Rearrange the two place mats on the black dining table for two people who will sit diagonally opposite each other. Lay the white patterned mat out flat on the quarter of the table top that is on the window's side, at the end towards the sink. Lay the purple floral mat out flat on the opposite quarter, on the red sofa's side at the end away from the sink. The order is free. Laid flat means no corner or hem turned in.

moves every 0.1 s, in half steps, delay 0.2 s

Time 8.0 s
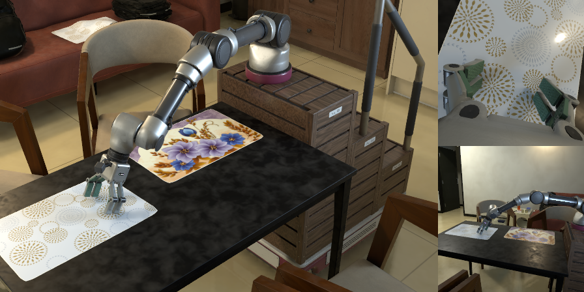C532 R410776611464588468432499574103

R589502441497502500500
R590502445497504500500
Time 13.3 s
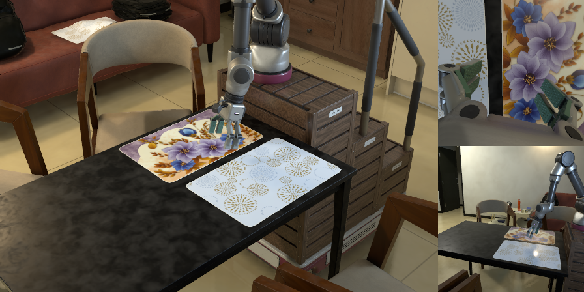C532 R497766690476596488456500590108

R455532564502504499500
R474530543
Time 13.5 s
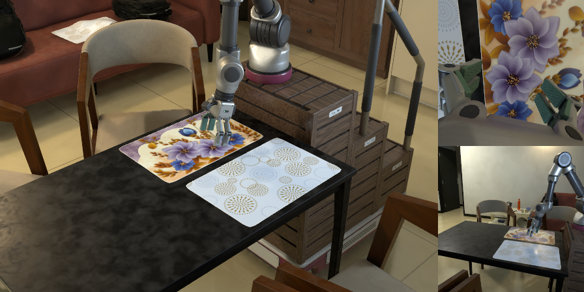C532 R489768699477597489459501591108

R488526523
R498514507
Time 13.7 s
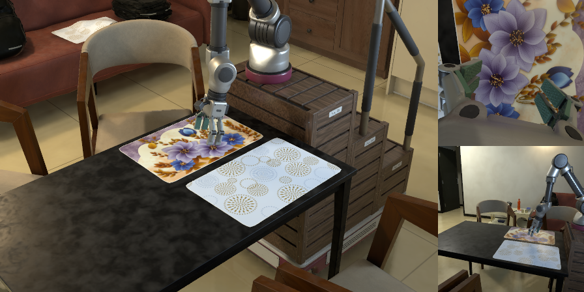C532 R484772706478597490461501592108

hold
R503496500
